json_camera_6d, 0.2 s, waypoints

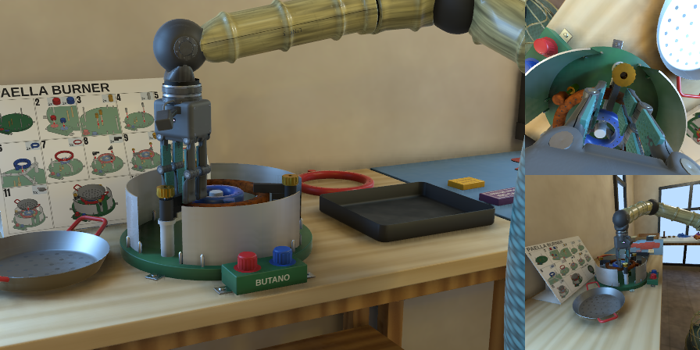R -129 23 1196, 0 97 24, -83 -13 54, 31. Base. Camera 406, 0 -97 -24
{"arm": {"position": [-0.129, 0.023, 1.196], "rotation": [-0.561, 0.196, -0.804, -0.828, -0.135, 0.545], "gripper": 0.031}, "base": [0.000, 0.000, 0.000]}

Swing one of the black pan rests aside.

{"arm": {"position": [-0.129, 0.022, 1.196], "rotation": [-0.560, 0.196, -0.805, -0.828, -0.133, 0.544], "gripper": 0.002}, "base": [0.000, 0.000, 0.000]}
